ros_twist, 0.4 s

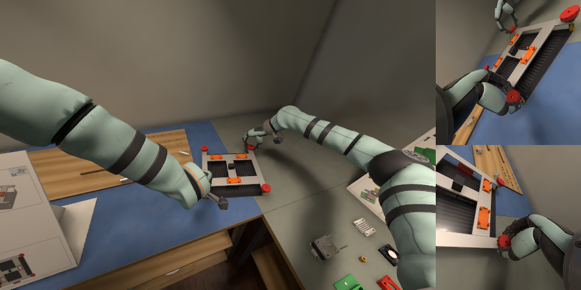R 629 -285 49, -1 -1 -100, 67 74 -1, 25, tips 12 21 104, 20 58 105, 5 59 105. L 448 -52 50, 0 1 -100, -93 36 1, 24, tips 13 -21 104, 20 -58 105, 5 -58 105. Base. Head -12 30. Camera 191 -21 483, 72 -18 -66, -20 -98 4

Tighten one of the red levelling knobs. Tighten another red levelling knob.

right_twist: {linear: {x: -0.001, y: 0.001, z: 0.000}, angular: {x: 0.00, y: 0.00, z: -2.01}}
right_gripper: {position: 0.009}
right_thumb: {thumb_x: 0.001, thumb_y: 0.007, thumb_z: -0.005}
right_index: {index_x: -0.001, index_y: -0.004, index_z: -0.003}
right_middle: {middle_x: 0.001, middle_y: -0.006, middle_z: -0.001}
left_twist: {linear: {x: 0.000, y: 0.000, z: 0.000}, angular: {x: -0.01, y: -0.01, z: -2.02}}
left_gripper: {position: 0.009}
left_thumb: {thumb_x: 0.000, thumb_y: 0.000, thumb_z: 0.000}
left_index: {index_x: 0.000, index_y: 0.002, index_z: -0.002}
left_middle: {middle_x: 0.000, middle_y: 0.000, middle_z: 0.000}
cmd_vel: {linear: {x: 0.000, y: 0.000}, angular: {z: 0.000}}
head: {pan: 0.00, tilt: 0.00}
